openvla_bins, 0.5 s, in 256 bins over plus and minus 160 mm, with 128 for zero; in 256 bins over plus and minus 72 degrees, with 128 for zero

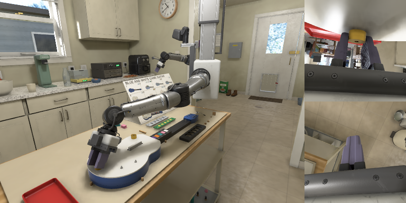R 46 -324 1754, -48 80 35, 16 -31 94, 0. L -194 214 579, -27 93 -27, 86 11 -49, 26. Base. Camera 436, -3 -96 -27

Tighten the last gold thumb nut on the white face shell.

128 128 128 128 128 128 0 128 128 129 128 131 129 1 128 128 128
